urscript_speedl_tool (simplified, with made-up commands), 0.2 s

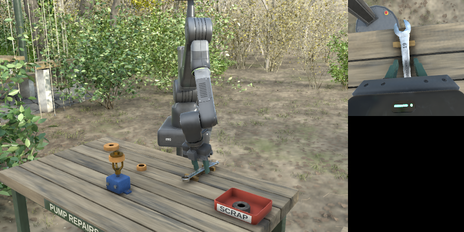R 104 547 1248, 21 94 26, 78 0 -63, 42. Base. Camera 570, 0 25 97, 100 1 0

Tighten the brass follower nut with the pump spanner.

speedl(in_tool([0.000, 0.000, -0.028, 0.00, 0.00, 0.00]), a=5)
rq_move(158)
set_base([0.000, 0.000, 0.00])
